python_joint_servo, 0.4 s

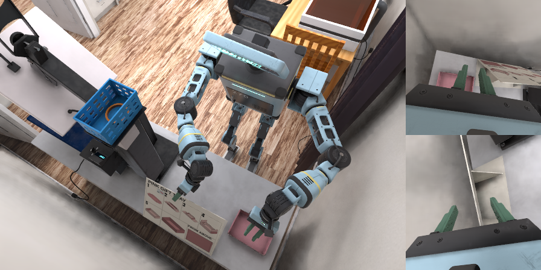R joints 111 -2 -83 47 -130 91 142, 699 -68 1048, 47 -34 -82, -87 -1 -49, 75. L joints 111 42 -81 73 -103 61 31, 717 282 1080, 60 -18 -78, -9 -98 17, 26. Torso joints 454. Base. Camera 882 226 2178, -38 -27 -88, -49 87 -6
right.servo_j([1.929, -0.039, -1.450, 0.820, -2.267, 1.591, 2.471])
right.gripper.move(0.075)
left.servo_j([1.930, 0.726, -1.408, 1.270, -1.794, 1.064, 0.541])
left.gripper.move(0.026)
torso.move(0.454)
base.move(0.000, 0.000, 0.000)

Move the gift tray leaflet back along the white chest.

right.servo_j([1.929, -0.037, -1.449, 0.822, -2.267, 1.591, 2.471])
left.servo_j([1.950, 0.705, -1.393, 1.249, -1.782, 1.079, 0.532])
